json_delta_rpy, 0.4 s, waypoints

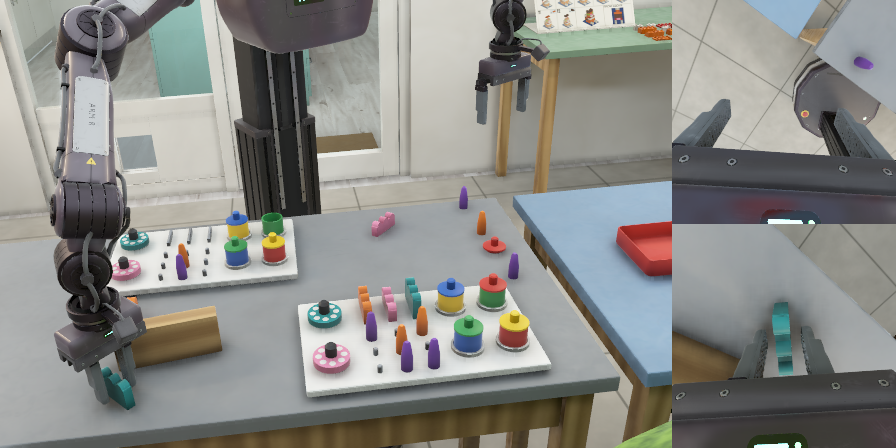R 444 -596 24, 0 0 -100, 26 -97 0, 35. L 282 348 173, 0 0 -100, 0 -100 0, 110. Base. Camera 1279 -733 686, -74 47 -47, 56 83 -5

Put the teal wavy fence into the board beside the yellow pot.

{"right": {"position": {"x": -0.5, "y": -0.1, "z": -4.5}, "rotation": {"roll": 0.1, "pitch": -0.2, "yaw": 0.0}, "grip": 0.00}, "left": {"position": {"x": -0.6, "y": 0.2, "z": 0.1}, "rotation": {"roll": -0.1, "pitch": -0.1, "yaw": 0.0}}, "base": {"forward": 0.2, "left": 0.0, "turn_left": 0.0}}
